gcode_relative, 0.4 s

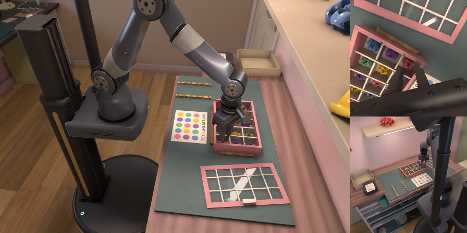R 506 -137 82, 0 0 -100, -69 -73 0, 27. Base. Camera 391 -793 734, -8 75 -66, 99 10 0

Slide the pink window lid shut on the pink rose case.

G91 G1 X24.7 Y-75.3 Z7.9 A0.0 B0.0 C17.7 S27.4
